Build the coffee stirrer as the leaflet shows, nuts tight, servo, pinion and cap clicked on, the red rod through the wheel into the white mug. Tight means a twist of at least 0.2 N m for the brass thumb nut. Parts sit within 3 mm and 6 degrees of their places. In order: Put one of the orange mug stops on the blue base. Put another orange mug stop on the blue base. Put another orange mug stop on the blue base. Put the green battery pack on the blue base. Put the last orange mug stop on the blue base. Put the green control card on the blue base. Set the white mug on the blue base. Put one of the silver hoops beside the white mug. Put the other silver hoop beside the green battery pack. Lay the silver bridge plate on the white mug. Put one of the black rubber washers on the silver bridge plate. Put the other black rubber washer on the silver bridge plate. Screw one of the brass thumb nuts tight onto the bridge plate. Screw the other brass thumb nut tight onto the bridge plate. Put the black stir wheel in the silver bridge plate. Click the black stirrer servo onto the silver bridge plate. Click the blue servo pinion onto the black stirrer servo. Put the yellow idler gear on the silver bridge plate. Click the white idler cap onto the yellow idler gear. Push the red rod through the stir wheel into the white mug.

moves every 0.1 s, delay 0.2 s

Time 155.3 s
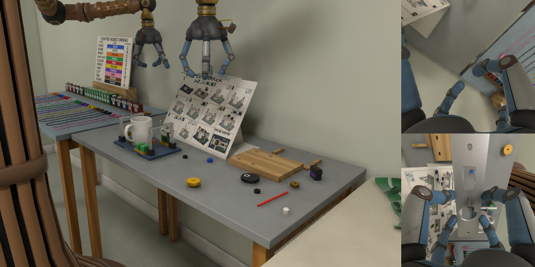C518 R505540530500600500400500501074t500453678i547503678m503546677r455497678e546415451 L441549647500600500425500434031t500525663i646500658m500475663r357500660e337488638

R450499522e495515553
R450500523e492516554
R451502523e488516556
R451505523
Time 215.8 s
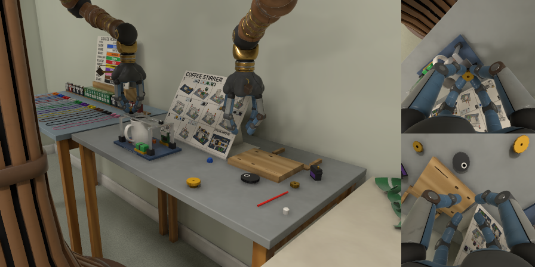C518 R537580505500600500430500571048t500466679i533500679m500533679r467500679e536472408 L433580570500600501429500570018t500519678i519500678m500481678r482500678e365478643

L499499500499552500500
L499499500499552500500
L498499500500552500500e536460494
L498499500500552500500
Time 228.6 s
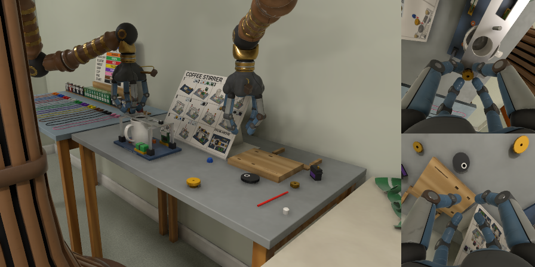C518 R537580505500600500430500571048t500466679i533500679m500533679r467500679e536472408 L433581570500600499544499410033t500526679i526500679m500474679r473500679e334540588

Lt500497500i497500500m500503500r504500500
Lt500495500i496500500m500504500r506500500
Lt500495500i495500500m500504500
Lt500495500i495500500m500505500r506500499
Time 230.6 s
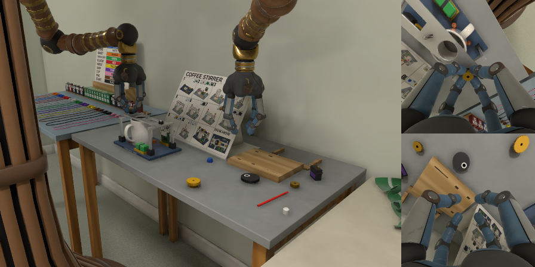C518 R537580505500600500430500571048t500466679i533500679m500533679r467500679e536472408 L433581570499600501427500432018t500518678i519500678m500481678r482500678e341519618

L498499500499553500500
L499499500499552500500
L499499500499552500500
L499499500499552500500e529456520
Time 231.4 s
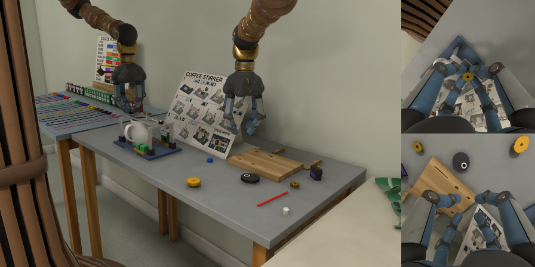C518 R537580505500600500430500571048t500466679i533500679m500533679r467500679e536472408 L433581570500600501436499577018t500518678i519500678m500481678r482500678e364482642

L498499500500552500500
L498499500500552500500e535458500
L498499500499552500500
L499499500499552500500
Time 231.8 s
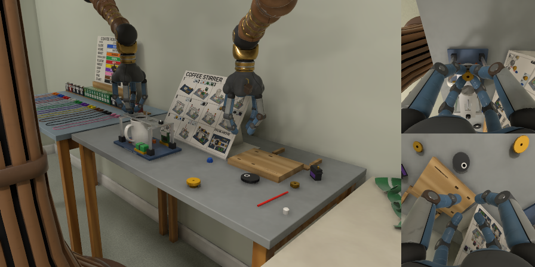C518 R537580505500600500430500571048t500466679i533500679m500533679r467500679e536472408 L433581570500600501512499599018t500518678i519500678m500481678r482500678e377464645

L498499500500552500500
L498499500500552500500
L498499500500552500500
L499499500500552500500
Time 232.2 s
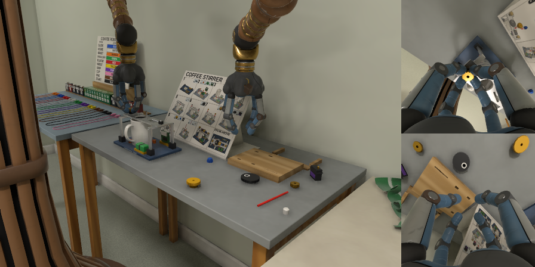C518 R537580505500600500430500571048t500466679i533500679m500533679r467500679e536472408 L433581570501600500580500560018t500518678i519500678m500481678r482500678e392447642

L499499500500547501500
L498499500500527501500
L498499500500508500500
Lt500488493i483502491m501518490r518499490
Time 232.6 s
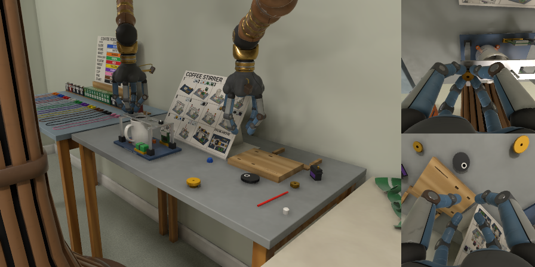C518 R537580505500600500430500571048t500466679i533500679m500533679r467500679e536472408 L433581570500600500600500492018t500518678i519500678m500481678r482500678e408433635

Lt500490494i486502493m501514492r514499492
hold
L499499500t500493496i490501495m500510495r510499495
L499498500t500498499i497500499m500503499r503500499
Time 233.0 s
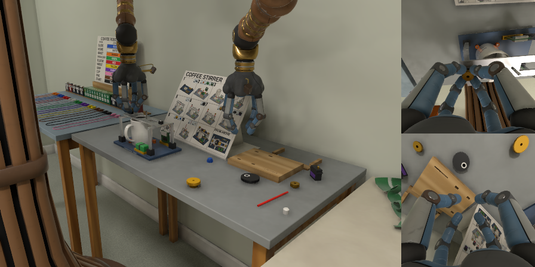C518 R536580506500600500430500571048t500466679i533500679m500533679r467500679e536472408 L433581570500600500599500489018t500519678i519500678m500481678r481500678e409432634

Lt500501500i501500500m500499500r499500500e495503503
Lt500501500
Lt500501499i502500499m500499499r499500499
Lt500502499i502500499m500498499r498500499
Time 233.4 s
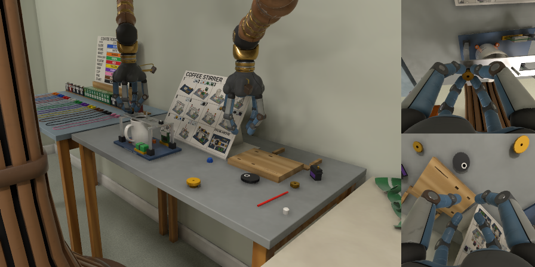C518 R537580505500600500430500571048t500466679i533500679m500533679r467500679e536472408 L433581570500600500599500489021t500520679i521500679m500479679r480500679e408432635

L499499499500497500500t500505500i505500500m500495500r495500500e495503504
L499499499500482500500r495500500e480516513
L498500500500468500500
L497501501500460500500
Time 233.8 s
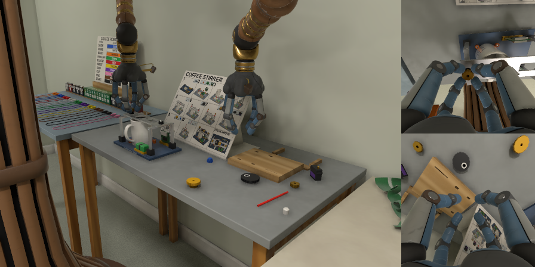C518 R537580505500600500430500571048t500466679i533500679m500533679r467500679e536472408 L433580570500600500600500495029t500524678i524500678m500476678r476500678e407433636

L498500501500453499500
L499500500500448499500
L499500499500447500500
L499500499501447500500
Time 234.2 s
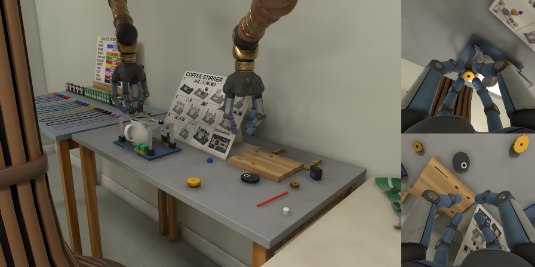C518 R537580505500600500430500571048t500466679i533500679m500533679r467500679e536472408 L433580570500600499581500558032t500526679i526500679m500474679r474500678e393446642

L498500500501447500500
L498500500500447500500
L499500500500447500500e469539496
L499500500501447500500
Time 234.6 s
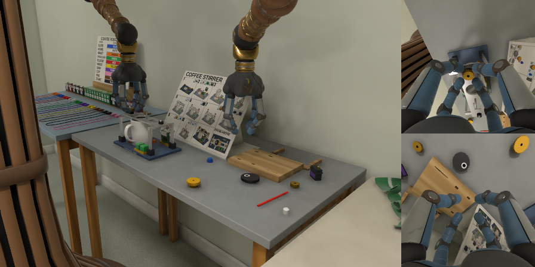C518 R537580505500600500430500571048t500466679i533500679m500533679r467500679e536472408 L433580570500600500512500599032t500526679i526500679m500474679r474500678e377464645

L499500500501447500500
L498501499501446500500
L499500499501446499500
L499500500501449499500
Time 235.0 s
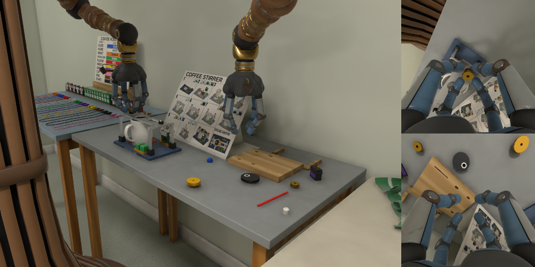C518 R537580505500600500430500571048t500466679i533500679m500533679r467500679e536472408 L433580571500600500435500576032t500526679i526500679m500474679r474500678e362482642

L498500500500454500500e479534481
L499500500500458500500e486525484
L499500499501455500500e488525483
L499500500501450500500
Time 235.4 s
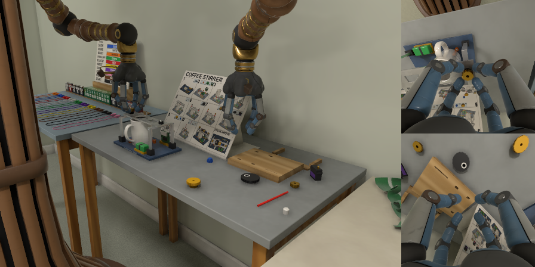C518 R537580505500600500430500571048t500466679i533500679m500533679r467500679e536472408 L433580570500600500400500509032t500526679i526500679m500474679r474500678e350500633

L499500500500448500500
L498500499500447500500
L498500499501447500500
L499501500501447500500
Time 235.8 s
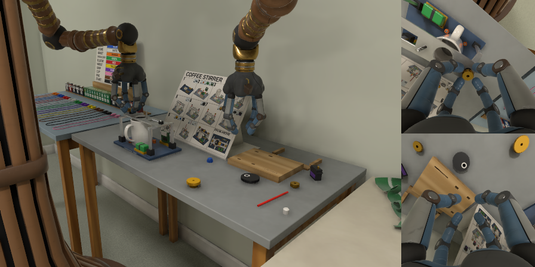C518 R537580505500600500430500571048t500466679i533500679m500533679r467500679e536472408 L433581570500600499422499437032t500526679i526500679m500474679r474500678e342515622

L499501500501463500500e494523471
L499500500501486500500
L499500500501498500500
hold
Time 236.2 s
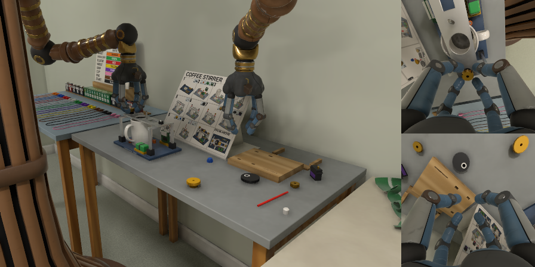C518 R537580505500600500430500571048t500466679i533500679m500533679r467500679e536472408 L433581570500600499476499403032t500526679i526500679m500474679r474500678e336529605

Lt500499500i499500500m500501500
L498499500t500495500i496500500m500504500r504500500
hold
Lt500495500i495500500m500505500r504500500
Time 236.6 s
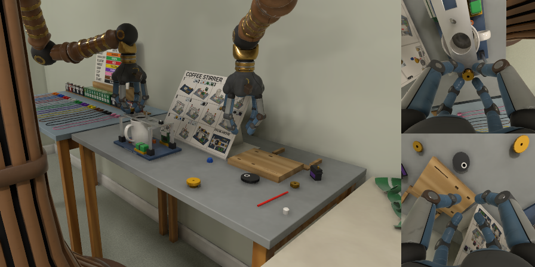C518 R537580505500600500430500571048t500466679i533500679m500533679r467500679e536472408 L433581570500600500476500403031t500525679i526500679m500475679r474500678e337530605

Lt500495500i495500500m500505500r505500500
Lt500495500i495500500m500505500
Lt500501500i500500499m501500500r505500500
Lt500497498i497500498m500503498r502500499
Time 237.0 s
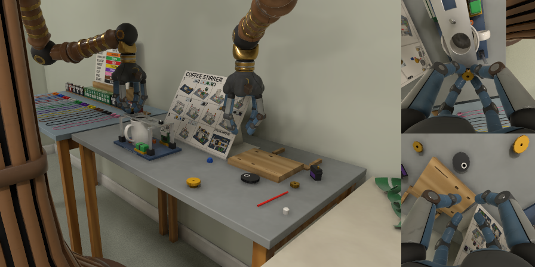C518 R537580505500600500430500571048t500466679i533500679m500533679r467500679e536472408 L433581570500600500476500403021t500520679i521500679m500479679r479500679e337530605

Lt500491495i488500494m500512494r510500495
Lt500487493i482500491m500518491r515500491
hold
L499500500500515500500t500488494m501516491
L498499500500535500500
L498499500500546500500t500487493i483500491m501517490r516500491
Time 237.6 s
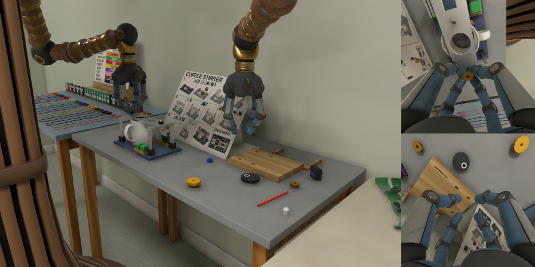C518 R537580505500600500430500571048t500466679i533500679m500533679r467500679e536472408 L433581570500600500476500403018t500519679i519500678m499481679r481500678e337530605

L499500500500549500500t500486492i481500489m501520488r518500489
L499499500499549500500t500484491i478501488m501522487r520500488
L499499500499549500500
L498499500499549500500r520499488e521459531
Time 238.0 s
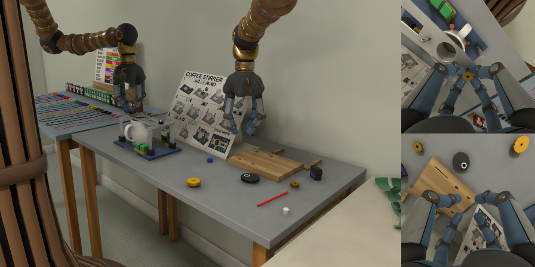C518 R537580505500600500430500571048t500466679i533500679m500533679r467500679e536472408 L433581570499600501423500436018t500518679i519500678m499481679r481500678e342517620

L498499500499548500500
L499499500499548500500
L498499500499549500500i479503487m505522487r520496488
L498499500500549500500i479506487m508522487r520494488
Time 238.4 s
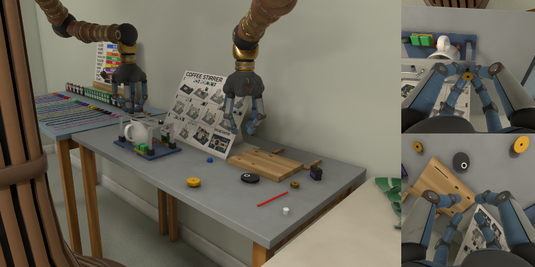C518 R537580505500600500430500571048t500466679i533500679m500533679r467500679e536472408 L433581570500600501400500505017t500518679i519499679m497481679r481502678e351500633

L499499500500549500500i480508488r520493488e529460516
L499499500499549500500i480510488m510522487r520492488
L498499499499549500500t500488494i483513491m511517491r514490492
L498499499499549500500i484514491m512516491r513488493e530460507
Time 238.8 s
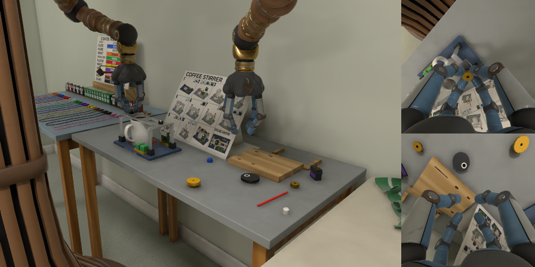C518 R537580505500600500430500571048t500466679i533500679m500533679r467500679e536472408 L433581571500600501431499572017t500518679i518494678m495482678r483505677e362483641

L498499500500549500500t500486492i481515489m513519489r516487491
L498499500500549500500r517490489
L498499499499548500500i480505489r517491490
L497500500499534500500t500486492i479494488m511522487r516497491
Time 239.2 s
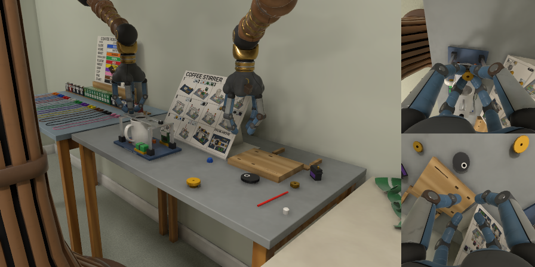C518 R537580505500600500430500571048t500466679i533500679m500533679r467500679e536472408 L433581571500600501499499600017t500518679i519502679m497481679r482502678e375466645

L496500501500514500500i481487489m511522487r511502494
Li481485489m512522487r509502495
L496500500t499490494i481483489m512523486r509502495
Lt500491494i482488489m507522487r508502495
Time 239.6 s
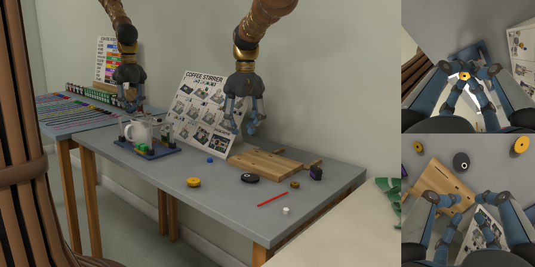C518 R537580505500600500430500571048t500466679i533500679m500533679r467500679e536472408 L433581570501600500547500589013t500514677i516512677m497481679r488496675e384456644

Lt500496498i492496496m504510495r504501498
Lt500501500i500501500m501500500r500499500
L496499500i501500500m501499500r499500500
Lt500501500i502499500m501498500r499500500
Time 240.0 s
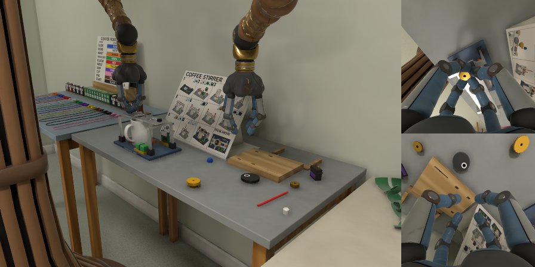C518 R537580505500600500430500571048t500466679i533500679m500533679r467500679e536472408 L433581570501600500547500588014t500515677i517513677m496481679r487497675e384456644

L497501500500497500500t500501499i502499500m501498500r499500499
L498501500500494500500t500503499i504499500m501496500r497499499
Lt500508500i507495501m503494500r491501501
L498500500500498500500t500510501i506490501m503496500r489502502
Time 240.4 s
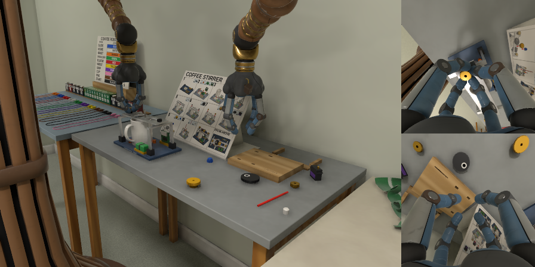C518 R537580505500600500430500571048t500466679i533500679m500533679r467500679e536472408 L433581570501600500545500589020t500517677i519513677m496478679r484497676e383456645

Lt500506501i504490501m503498500r490503502
Lt500502501r496502502
Li501497500r500501501
hold
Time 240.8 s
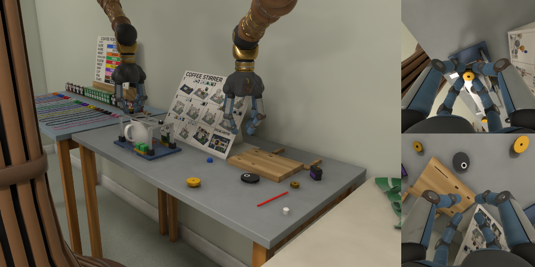C518 R537580505500600500430500571048t500466679i533500679m500533679r467500679e536472408 L433581570500600500542500591033t500527678i525503678m499474679r472500678e383457645

hold
L499500501
hold
Li500499500
hold
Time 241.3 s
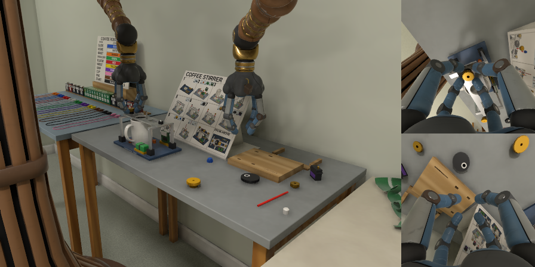C518 R537580505500600500430500571048t500466679i533500679m500533679r467500679e536472408 L433581571500600500542500591033t500527678i526501678m500474679r473500678e383457645

hold
Lt500497500i497500500m500504500r503500500
Lt500496500i496500500m500505500r504500500
Lt500496500m500505500r504500500
Lt500496500i496500500m500505500r504500500
Lt500496501i496500501m500505500r504500501
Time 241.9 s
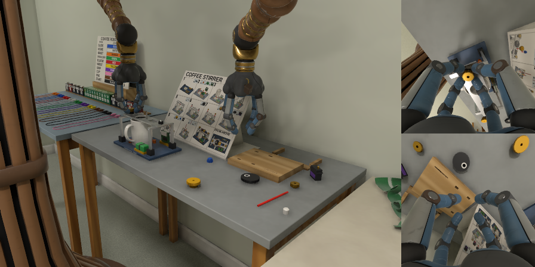C518 R537580505500600500430500571048t500466679i533500679m500533679r467500679e536472408 L433581571500600500542500591027t500523678i523500678m500477679r476500679e383457645

Lt500496500i496500500m500501499r505500500
Lt500500499i495500500m500500499r506500500
Lt500497499i497500498m500505498r504500498
Lt500492496i489500494m500515494r512500493
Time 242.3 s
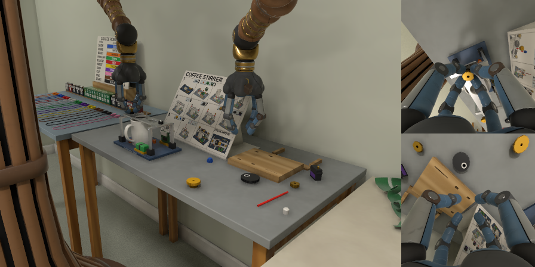C518 R537580505500600500430500571048t500466679i533500679m500533679r467500679e536472408 L433581571500600500542500591021t500520679i520500679m500479679r479500680e383457645

Lt500486493i481500489m500522489r519500488
L499500500500506500500t500485492i478500487m500524486r523500486
L499500500500524500500t500485492e520480496
L499499500500540500500m501523486r522499487
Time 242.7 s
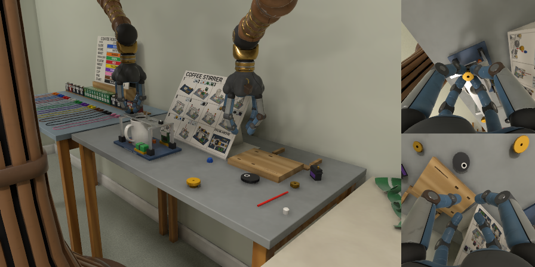C518 R537580505500600500430500571048t500466679i533500679m500533679r467500679e536472408 L433581570500600500543500590018t500519679i519500679m500481679r481501679e383457645

L499499500500547500500i480503488m504523487r522497487
L498499500500548500500i480506488m507523487r522493487
L498499500500547500500
L498499500500541500500i479512488m511522487r519489489
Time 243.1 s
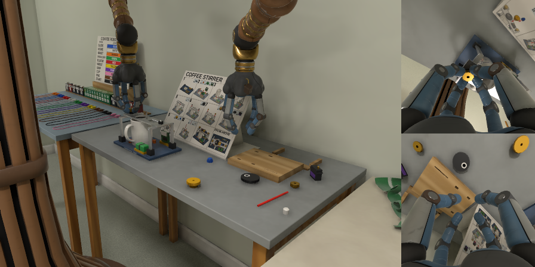C518 R537580505500600500430500571048t500466679i533500679m500533679r467500679e536472408 L433581571500600500587500550017t500518678i518494678m494482679r482506678e393446642

L498499500500523500500i480516487m514521487r517486489
L499500501500492500500i479520487m516519488r515485490
Li478521486m516517489
L498500502
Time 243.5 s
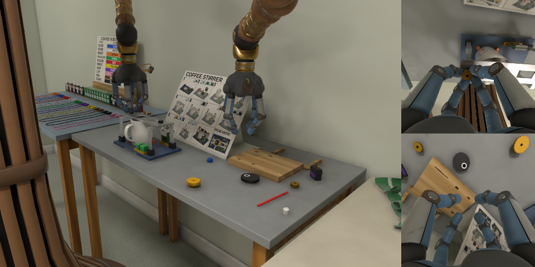C518 R537580505500600500430500571048t500466679i533500679m500533679r467500679e536472408 L433581570500600500600500508014t500518679i519490678m493485677r485504677e405436637

Lt500485491m515517489r514490492
Lm514516490r512496493
R501501498500501500500 Lt500488493i483512490m507512493r508498495
R508505492500506500500 Lt500494498i496502499m498503499r500504500e498503501
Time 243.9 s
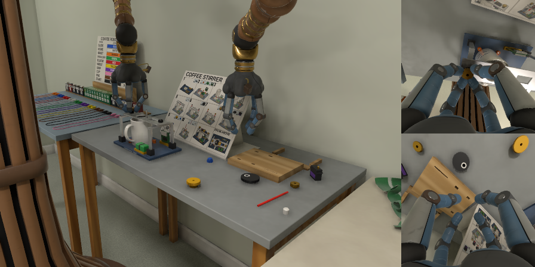C518 R536580505500600500430500571048t500466679i533500679m500533679r467500679e536472408 L433581570500600500598500517017t500521680i519495678m500485677r487493675e402438638

R516511484500513500500 L499500501t500498499i501498500m496499500r497504501e493506504
R524517477500518500500 L499500501t500499499i502499500m496499500r497504501
R529521472500522500500 Lt500500499i503500500m497498499r498504500
R532522469500524499500 Lt500501499i504500500m498498499r498503499
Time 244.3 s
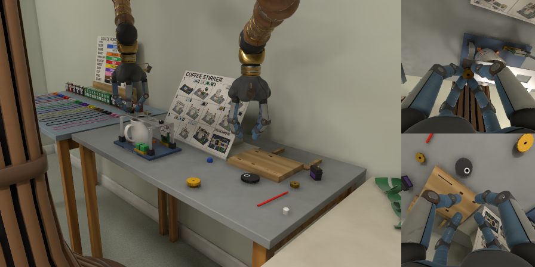C518 R542584500500600500440500580048t500466679i533500679m500534679r467500679e534474405 L433581570500600499599500517020t500523680i520493679m499483678r484494676e401439639

R532522468500524499500 L499497500t500505499i506502500m500492500r494503500e495501503
R532522469500524499500 L498486501t500506499i505504500m502491501r490504501e485500507
R531521470500524499500 L498475505500498499500t500504500i504505501r489504502e473498511
R531520470500524499500 L497475521500492500500t500501500i502504501m502496501r494502502e466488513
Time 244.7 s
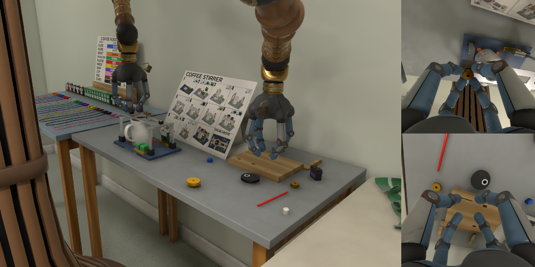C518 R557594487499600500473500596048t500466679i533500679m500534679r467500679e527481397 L433580570500600500598500517028t500526679i525494678m497478678r479497677e399440640

R529520472500522499500 L496480536500486500500i501503500r499500501
R522518479499516499500 L497487544500483500500
R513514487499510499500e499507505 L497493547500482500500
R505506495 L497494548500482500500m501500500e458496509
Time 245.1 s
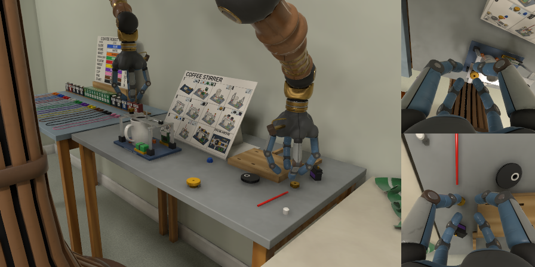C518 R571604474499600500508500600048t500466679i533500679m500534679r467500679e522488394 L432569581500600500595500532036t500528679i528499679m499473679r471500679e385435645

R500501499500501499500 L497494548500482500500e453506509
L495495547500482500500e463501505
L495494546501482500500
L497493546501482500500
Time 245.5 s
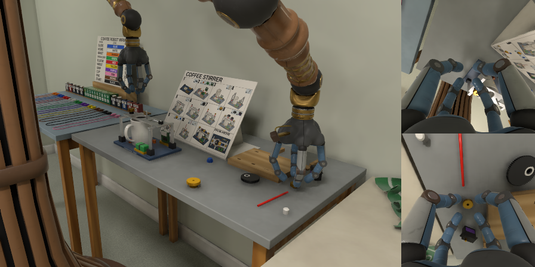C518 R574607472500600500514500599048t500466679i533500679m500534679r467500679e521490395 L431567603500600499582500557036t500528679i528500679m500473679r472500678e366432649

L498494546500482499500
L498495546500483499500
L497495544501484500500
L496499534501487500500e493499500
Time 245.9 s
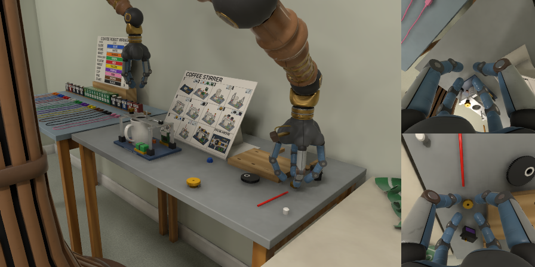C518 R574607472500600500514500599048t500466679i533500679m500534679r467500679e521490395 L430564624500600499563500577036t500528679i528500679m500473679r472500678e353429649

L497502521501492500500
L498502509501496500500
hold
hold
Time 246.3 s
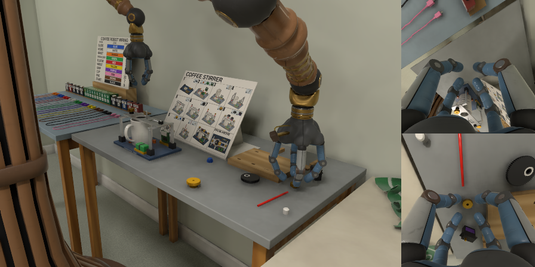C518 R574607472500600500514500599048t500466679i533500679m500534679r467500679e521490395 L429564637500600500549500587036t500528679i528500679m500473679r472500678e349428649

hold
hold
Rt500501500m500499500r501500500
R499504500t500505500i495500500m500495500r505500500
R499510499t500505500
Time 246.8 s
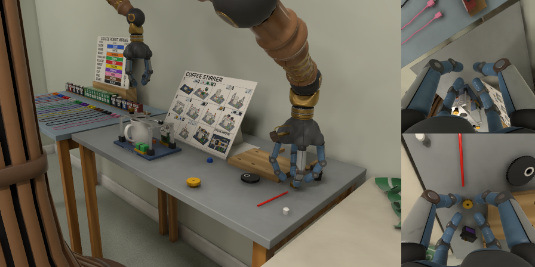C518 R574607472500600500514500599048t500466679i533500679m500534679r467500679e521490395 L429565637500600501549500587036t500528679i528500679m500473679r472500678e348429649

R498512499t500505500i495500500m500495500r505500500
R499510499t500505500i495500500m500495500r505500500 L499499500
R499505500t500505500i495500500m500495500r505500500
Rt500505500i495500500m500495500r505500500
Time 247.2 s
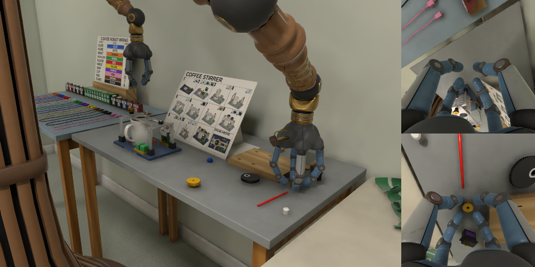C518 R573611472500600500514500599038t500471679i529500679m500529679r471500679e520492396 L429565637500600501549499587036t500528679i528500679m500473679r472500678e348429649

Rt500505500i495500500m500495500r505500500 L499500500
Rt500505500i495500500m500495500r505500500
Rt500505500i495500500m500495500r505500500
Rt500503500i495500500m500495500r505500500
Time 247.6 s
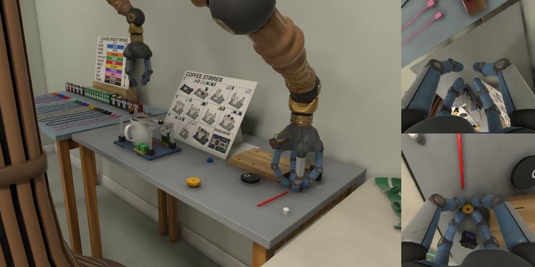C518 R574612472500600500514500599026t500478679i523500679m500523679r477500679e520492396 L429564637500600501549499587036t500528679i528500679m500473679r472500678e348429649

Rt500502499i498500499m500498499r502500499
Rt500507495i490500494m500490494r510500494
Rt500513492i482500489m500482489r518500489
Rt500516491i478500487m500478487r522500487
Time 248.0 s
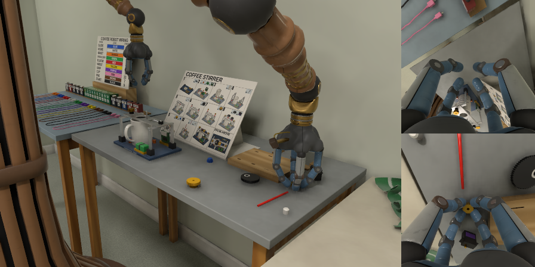C518 R574611472500600500514500599021t500480680i520500680m500520680r480500680e520492396 L429565637500600501549499587036t500528679i528500679m500473679r472500678e348429649

Rt500515492i479500488
Rm499479488
hold
hold
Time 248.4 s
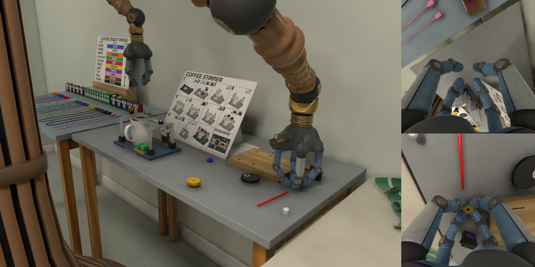C518 R574612472500600500514500599018t500482678i519500678m501519678r481500678e520492396 L429564637500600501549499587036t500528679i528500679m500473679r472500678e348429649

R498489500500499500500
R495476502500497500500
R483471510501487500500
R468474518500475500500e508480495
R459479524500468500500e512480502
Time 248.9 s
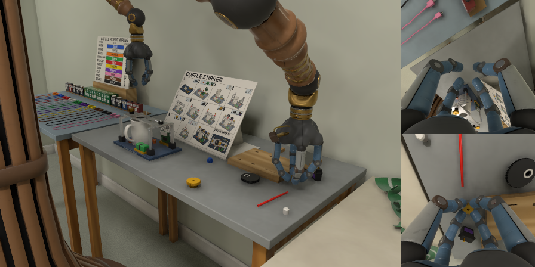C518 R572605473500600500509500600018t500482678i518500678m500519678r481500678e520490395 L429565637500600501549500587036t500528679i528500679m500473679r472500678e348429649

R456484526500465500500e513483507
R456486527500465501500e515485511
R456486526500465501500e517485515
R455486526500464501500
